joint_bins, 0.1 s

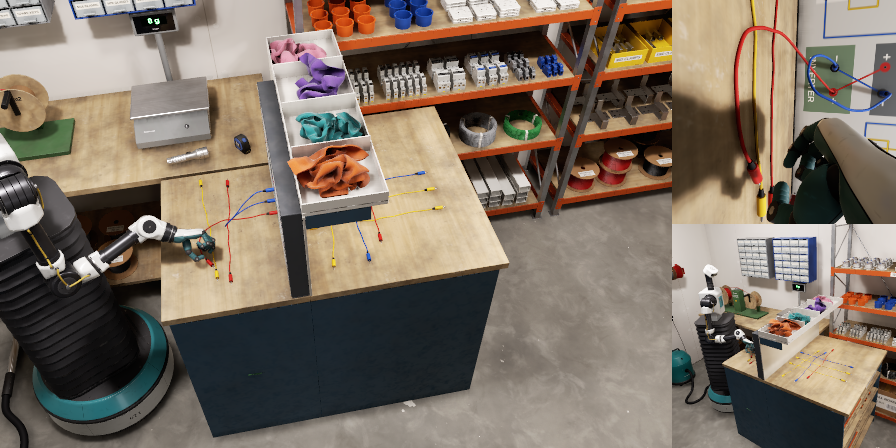R joints -5 11 105 -32 -56 -7, 435 -405 40, 11 -73 -68, 99 9 7, 7, tips 18 31 106, 18 63 108, 6 43 74, -10 40 66, -21 39 59. Torso joints 408. Base. Camera -52 -1787 1691, 41 54 -73, 78 -62 -3

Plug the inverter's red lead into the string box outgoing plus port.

128 127 124 125 130 132 19 128 128 128 128 128 128 128 128 128 128 128 128 128 128 128 128 128 128 128
